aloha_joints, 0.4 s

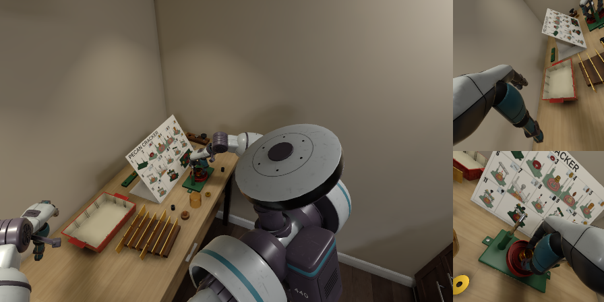R joints 70 59 -48 116 54 -67 27, 694 -253 59, 0 -2 -100, 93 37 -1, 13, tips 22 34 153, 23 80 154, 9 56 79. L joints 45 89 -7 119 86 -54 -9, 640 448 281, 27 13 -95, -80 59 -15, 119, tips 21 14 152, 30 -130 154, 6 -130 154. Torso joints 453. Base. Camera -61 406 1011, 51 -59 -63, -73 -68 6
[0.788, 1.554, -0.126, 2.080, 1.503, -0.943, -0.149, 1.00, 0.021, 0.014, 0.152, 0.030, -0.130, 0.154, 0.006, -0.130, 0.154, 1.227, 1.035, -0.846, 2.032, 0.937, -1.171, 0.472, 0.11, 0.022, 0.034, 0.153, 0.023, 0.080, 0.154, 0.009, 0.056, 0.079, 0.453, 0.000, 0.000, 0.000]

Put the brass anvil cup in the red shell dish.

[0.787, 1.555, -0.126, 2.080, 1.503, -0.943, -0.149, 1.00, 0.021, 0.013, 0.152, 0.030, -0.130, 0.154, 0.006, -0.130, 0.154, 1.221, 1.034, -0.847, 2.030, 0.932, -1.165, 0.472, 0.00, 0.022, 0.048, 0.150, 0.025, 0.068, 0.151, 0.009, 0.056, 0.079, 0.453, 0.000, 0.000, 0.000]
